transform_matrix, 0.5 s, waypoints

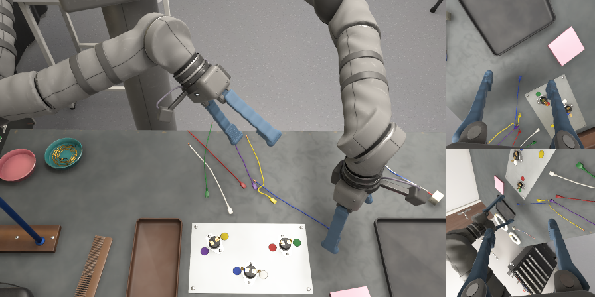R 535 156 187, 53 52 -67, -64 -27 -72, 124. L 715 303 77, 12 8 -99, 54 -84 0, 124. Camera 950 -39 805, -54 17 -82, 30 95 0
right matrix: 0.559 -0.635 0.533 0.535 -0.808 -0.273 0.523 0.156 -0.187 -0.723 -0.665 0.187; gripper: 0.124
left matrix: 0.832 0.542 0.118 0.715 0.536 -0.840 0.078 0.303 0.141 -0.002 -0.990 0.077; gripper: 0.124

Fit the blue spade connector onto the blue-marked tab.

right gripper: 0.047
left matrix: 0.830 0.545 0.120 0.717 0.539 -0.839 0.077 0.302 0.143 0.001 -0.990 0.047; gripper: 0.047
